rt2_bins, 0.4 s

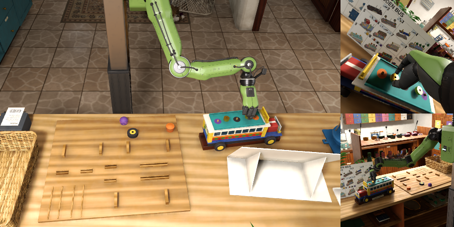R 471 -526 169, 0 -1 -100, 2 -100 1, 9, tips 13 30 125, 17 65 125, 6 44 70, -10 42 62. Base. Camera 1 -1477 1172, 9 69 -72, 100 -8 4

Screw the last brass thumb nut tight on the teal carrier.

0 128 128 128 128 128 128 216 126 114 131 126 142 131 128 128 128 128 128 128 128 128 128
